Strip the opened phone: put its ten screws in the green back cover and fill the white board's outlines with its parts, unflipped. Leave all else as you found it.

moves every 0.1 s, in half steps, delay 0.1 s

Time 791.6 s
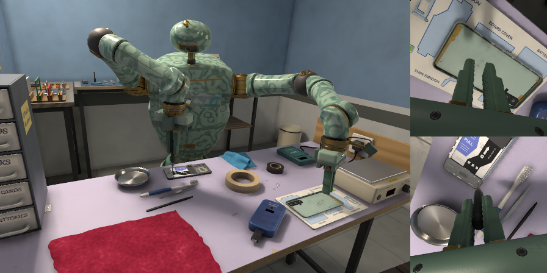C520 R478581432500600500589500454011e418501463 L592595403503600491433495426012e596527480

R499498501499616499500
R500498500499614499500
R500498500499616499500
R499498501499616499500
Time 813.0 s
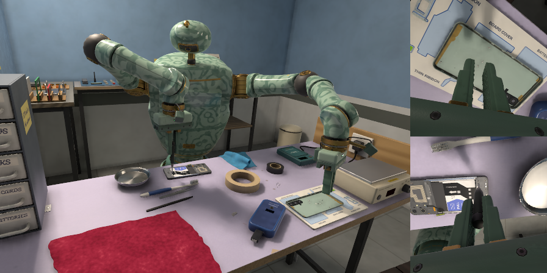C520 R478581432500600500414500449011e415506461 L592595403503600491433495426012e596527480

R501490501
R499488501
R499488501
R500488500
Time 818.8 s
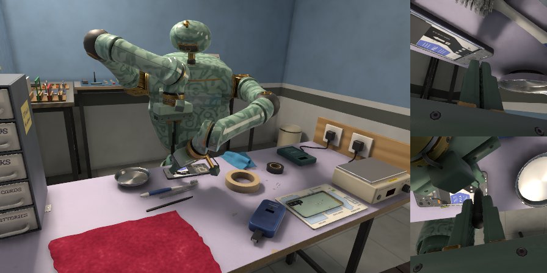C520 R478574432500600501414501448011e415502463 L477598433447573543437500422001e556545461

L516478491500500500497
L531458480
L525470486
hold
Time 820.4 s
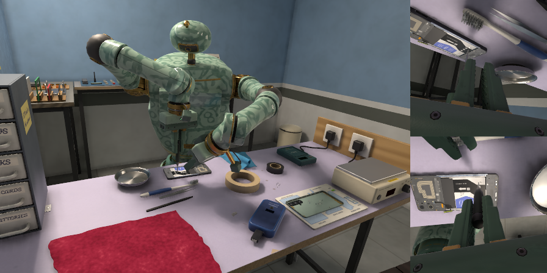C520 R482581435500600500416500446011e417506460 L490589423447573543437500422010e557540461

hold
hold
R500502500
R499506501
R499506501
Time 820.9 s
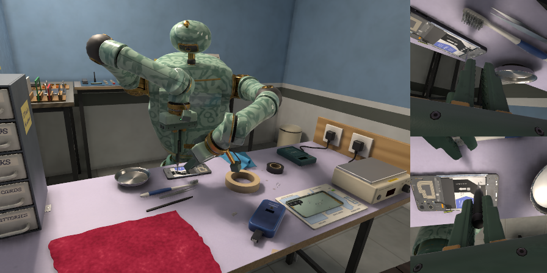C520 R482582435500600500416500446011e417506460 L490589423447573543437500422010e557540461

R499504501
R499502501
hold
R499500501
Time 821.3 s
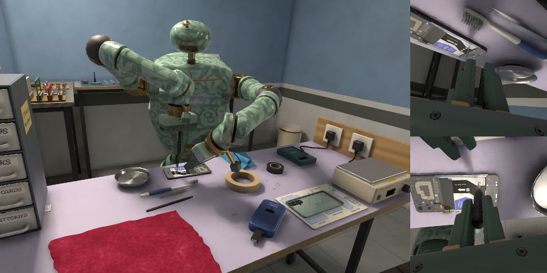C520 R481583435500600500416500446011e417506460 L490589423447573543437500422010e557540461

R496500501
hold
R499498501
hold
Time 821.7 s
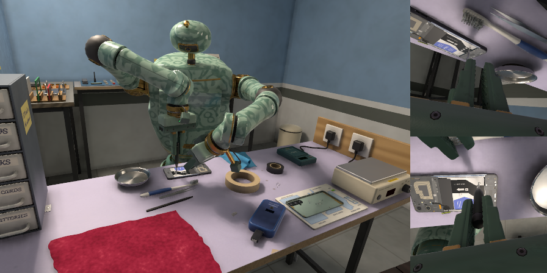C520 R481583435501600500416500446011e417506460 L490589423447573543437500422010e557540461

R501496501
hold
R499494501
R499492501
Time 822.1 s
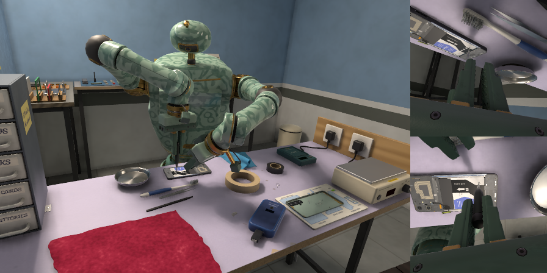C520 R481583435500600500416500446011e417506460 L490589423447573543437500422010e557540461

R501490501
R501490501
R500488503
R499486501
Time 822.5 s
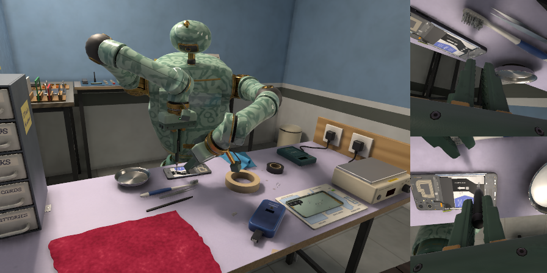C520 R481581435500600500416500446011e417506461 L490589423447573543437500422010e557540461

R500484500
R501486501
R501490501
R500494503
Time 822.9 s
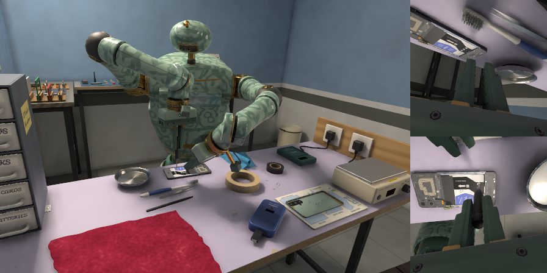C520 R481578435500600500416500446011e416504461 L490589423447573543437500422010e557540461

hold
hold
hold
L489514518500504500503
L479530533500510500500
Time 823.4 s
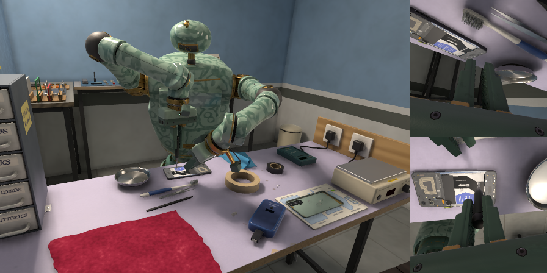C520 R481578435500600500416500446011e416504461 L490589423447573543437500422010e557540461

L473538541500512500500
L468538542500512500500
L473528536500508500500
L479514527500506500500
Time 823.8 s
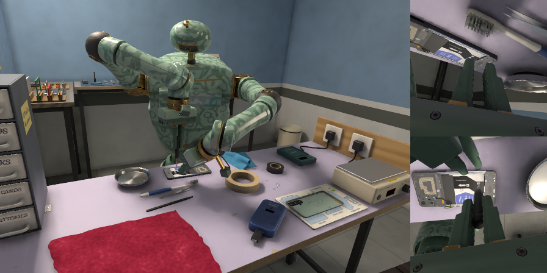C520 R481578435500600500416500446011e416504461 L485597431450573547431500428013e557543461

L483506520
L484500518
L491498511
L498498504
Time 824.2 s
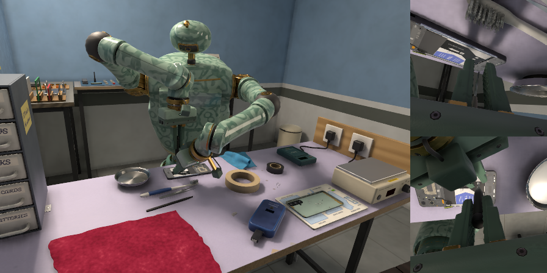C520 R481578435500600500416500446011e416504461 L481599436452573549429500429013e556545461

hold
hold
L500498500500500500497
L500498500500500500496
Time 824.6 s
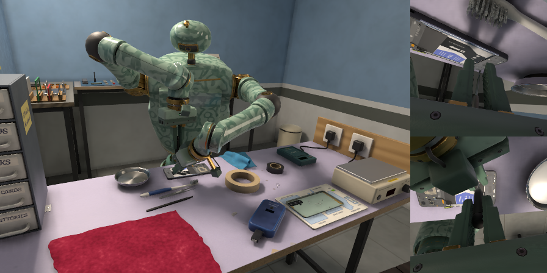C520 R481578435500600500416500446011e416504461 L480599437452573549429500429013e557545461

hold
L500500503499500499497
hold
L501498501500500500500
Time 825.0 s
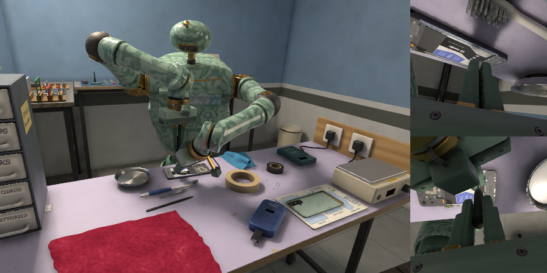C520 R481578435501600501416501446011e416504461 L480599437452573548429500429003e557545461

R500498500499500501500 L500498500
hold
L500500503500500500496
hold
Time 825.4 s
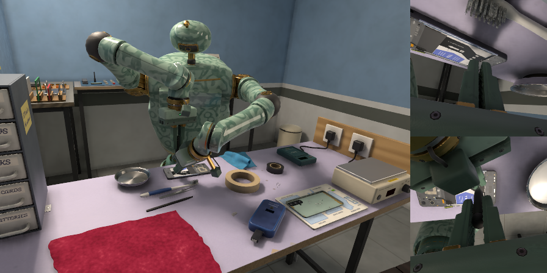C520 R481578435500600500416500446011e417504461 L480599436452573548429500429003e556545461

hold
R500492500 L501498501500500500509
R500488500
R499482501
R499480501 L499500501500500500509
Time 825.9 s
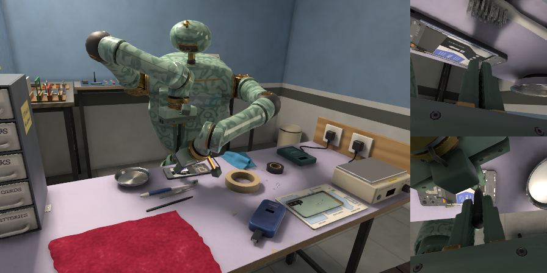C520 R481577435500600500416501446011e417503462 L481599436452573548429500429003e557545461

hold
hold
hold
R500498503
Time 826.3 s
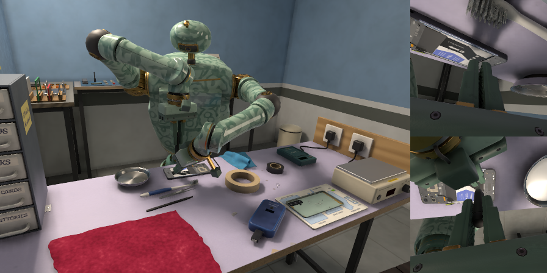C520 R481574435500600500416500446011e417502462 L480599436452573548429500429003e557545461

hold
hold
R501498501
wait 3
L516476488
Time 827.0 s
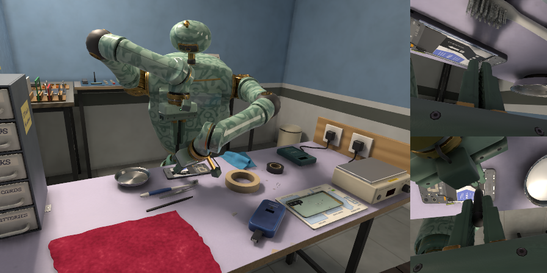C520 R481574435500600500416500446011e417502462 L480599436452573548429500429003e557545461

L537456475499500499500
L561452469493500495500
L579460468490500492500
L596476472488500487500
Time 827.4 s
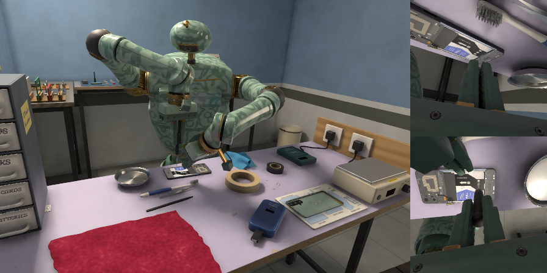C520 R481574435500600500416500446011e417502462 L490591430453576546430499429003e560540462

L604496478484500482500
L609504480481500479500
L609504480481500479500
L607502478481500482500
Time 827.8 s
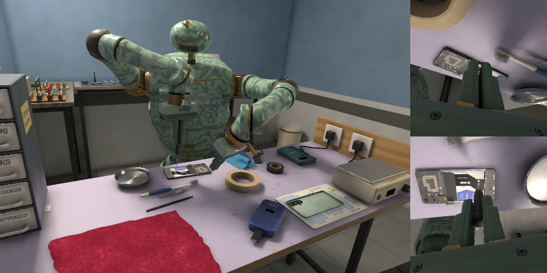C520 R481574435500600500416500446011e417502462 L513590425463586535430499429003e571533465

L607502478481500482500
L609502480481500479500
L607502481481500479500
L609502480481500479500
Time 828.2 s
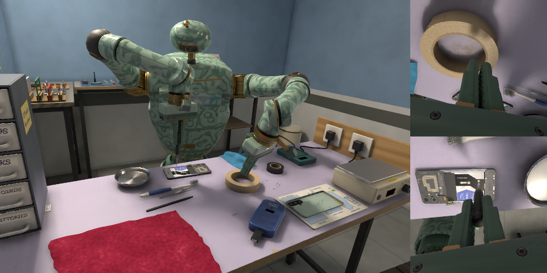C520 R481574435500600500416500446011e417502462 L537591419476594522430498429003e582528470

L610502478482500481500
L609502480481500482500
L609502480480500481500
L609502480481500479500
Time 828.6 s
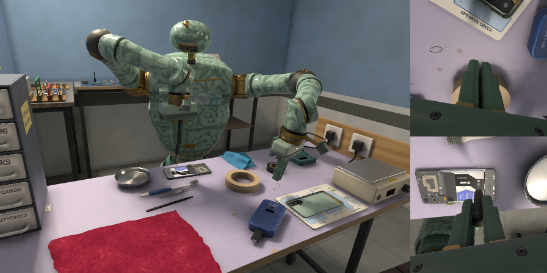C520 R481574435500600500416500446011e417502462 L561592414489599508429498429003e591526476

L606504479482500481500e526496522
L597524479485500487500e520508517
L584542480489498491500
L561546487495498494500
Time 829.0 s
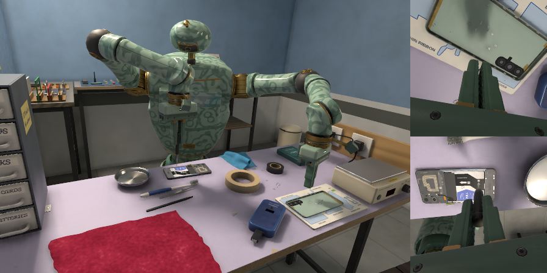C520 R481574435500600500416500446011e417502462 L583596409500600496429497429003e597526481

L534538493497500497500
L514520498
L503506500
hold
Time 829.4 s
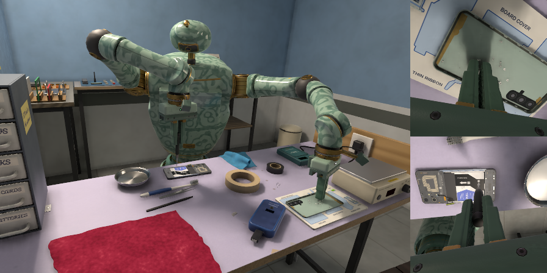C520 R481574435500600500416500446011e417502462 L590603407502600494429497429003e598531481

hold
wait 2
L499498501500500500510
L499498501500500500509
hold
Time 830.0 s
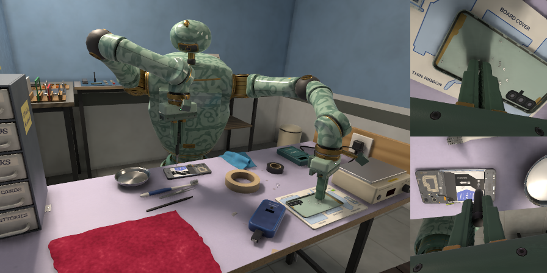C520 R481574435500600500416500446011e417502462 L590603407502600494429497429013e598531481

hold
hold
hold
L501494501
L500488500
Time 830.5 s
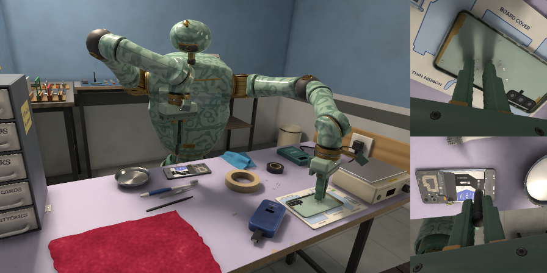C520 R481574435500600500416500446011e417502462 L590603407502600494429497429012e598531481

L500474500
L499460501
L500462503
L500480503
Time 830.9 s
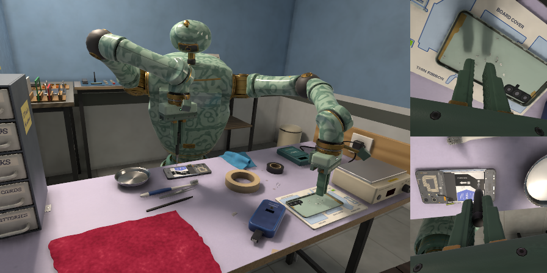C520 R481574435500600500416500446011e417502462 L590598407502600494429497429012e598528481

hold
hold
hold
R503498506501506499500 L477486510496524496520
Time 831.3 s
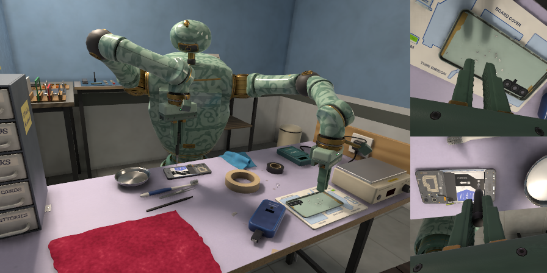C520 R481574435500600500416500446011e417502462 L590595407502600494429497429012e598527482

R508498509503512494500 L451474520491552490500
R512496513505516490500 L432464529485570489500
R515496513506520489500 L421458535482582489500
R519498515505524487500 L415456537479588492500
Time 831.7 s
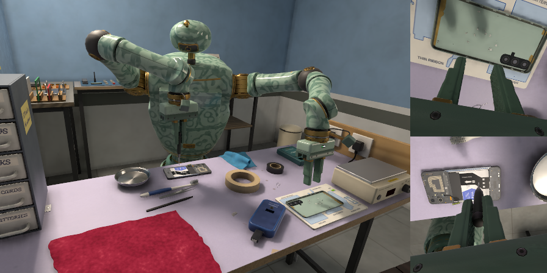C520 R483574436504600502412504452011e416503462 L581591411504599487410498457032e602523486

R520498517506528486500 L411456535478588496500
R522496518506530483500 L409458537477588499500e523488534
R522498518504530483500 L409460537476588503500
R523498517504530483500 L409468537471584513500
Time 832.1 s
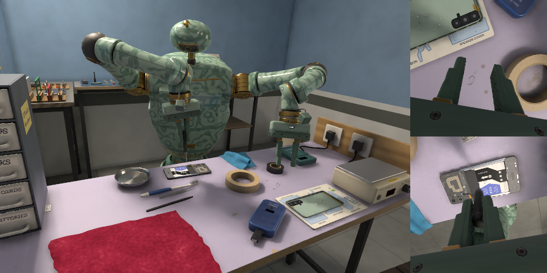C520 R487573439515599505405516472011e413505461 L562582419493595470402500522032e607519495

R525496515504530483500 L411480535468582521500
R525496515502530482500 L413486536467580530500
R522496515501530483500 L412488540469578537500
R518496514501526486500e490498504 L413488541474578543500
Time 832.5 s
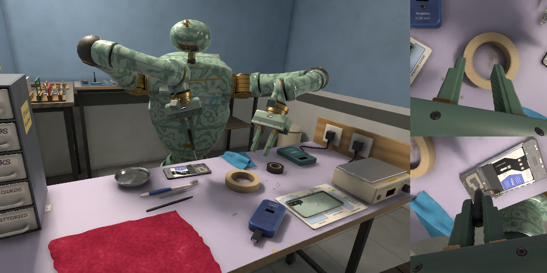C520 R493573443528596502404528494011e409508461 L542577427459584464434500575032e613526502

R516496512499522487500 L414486543481578544500e502550490
R514498509499520487500 L419486544488576546500
R511496509499516490500 L423484546494572546500
R508500506499512493500 L439490540498558540500
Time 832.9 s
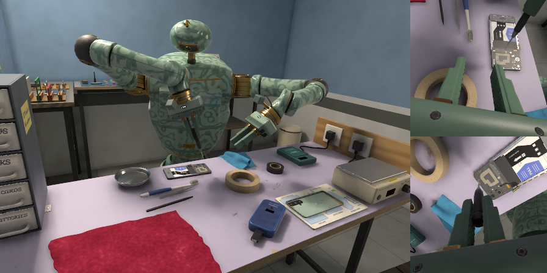C520 R497572445537593495408537511011e407507462 L524574437421560490487500599032e614536499

R506498503499508496500 L459492526502540528500
L478494515501522516500
R500498503
R501500501500500500500 L500500503
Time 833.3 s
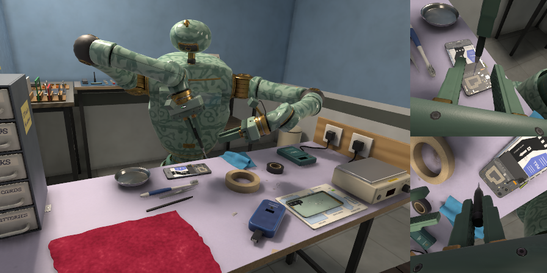C520 R498572446540591492410541517011e407507462 L514572444410541517519501598032e608544492

hold
R499498501 L496502501
R499498501 L477510505
L459518508
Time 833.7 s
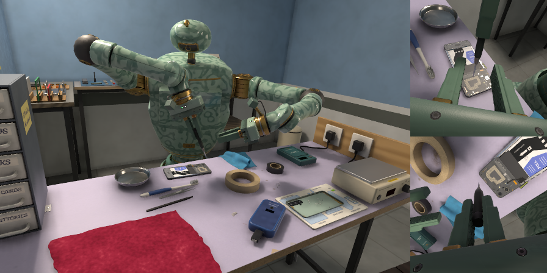C520 R498572446540591492410541517011e407507462 L514572444410541517519501598032e608544491

L449522509
L447522510
L451522512
L461518508e484502479
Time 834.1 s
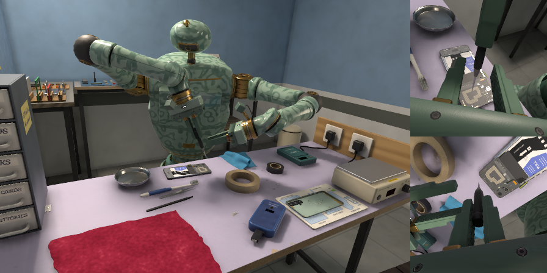C520 R498572446540591492410541517011e407507462 L504577446410541518519500598032e605547487

L477508505e491498487
L493500501500500500500
hold
hold
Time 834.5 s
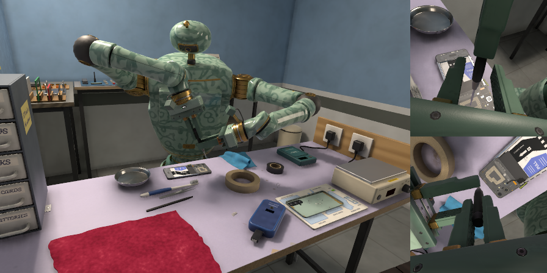C520 R498572445540591492410541517011e407507462 L498579447410541518519500598032e602548485

L499500501500500500497
hold
L500498503500500500497
L501498501
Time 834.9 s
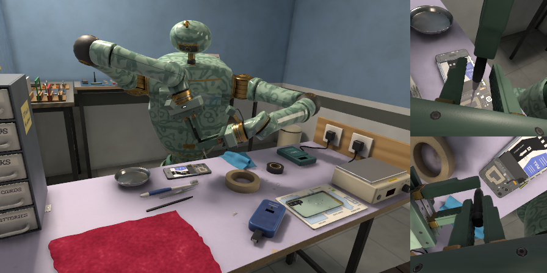C520 R498572446540591492410541517011e407507462 L498579447410541518519500598029e602548485

L501498501500500500497
hold
L499498501500500500497
hold
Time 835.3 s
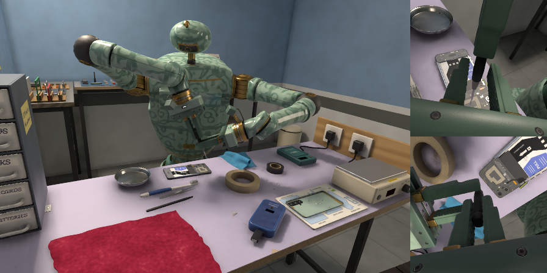C520 R498572446540591492410541517011e407507462 L498579447410541518519500598024e602548485

L500500500500500500497
hold
L500498503500500500497
L500498503
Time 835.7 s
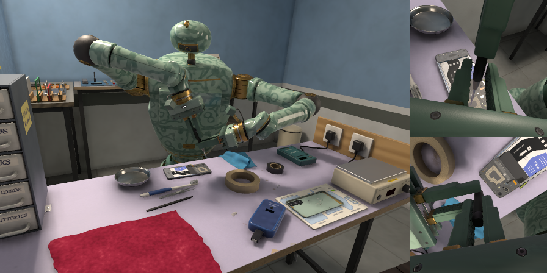C520 R498572446540591492410541517011e407507462 L498579447410541518519500598018e602548485

L500498500500500500497
hold
hold
hold
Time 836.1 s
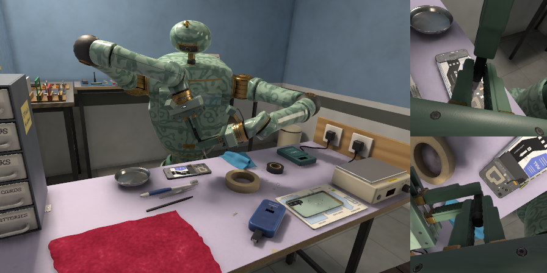C520 R498572445540591492410541517011e407507462 L498579447410541518519500598013e602548485

R500498503500500500521
hold
L500500503499500499497
R500500500
hold
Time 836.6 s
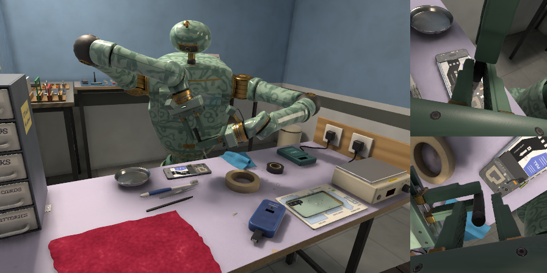C520 R498572446540591492410541517032e407507462 L498579447411541518519500598013e602548485

L500498500
R496492501
R490478504
R483460505
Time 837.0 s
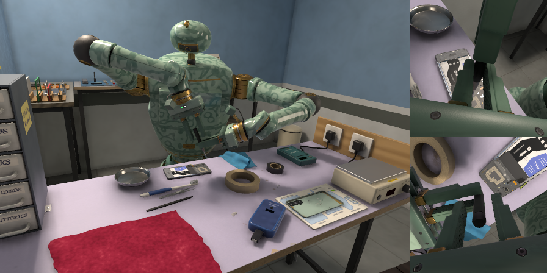C520 R498572445540591492410541517032e406507462 L498579447411541517519500598013e602548485

R476440506
R477446505
R487474504
R499494501
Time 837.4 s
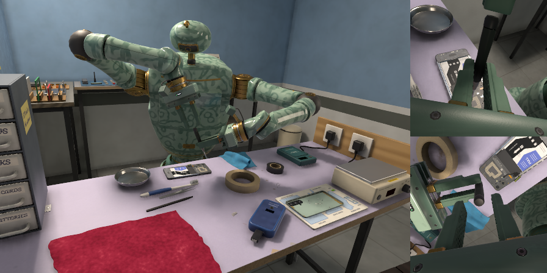C520 R493561446540591492410541517032e401503466 L498579447411541517519500598013e602548485

hold
hold
hold
R499500501
R499500499
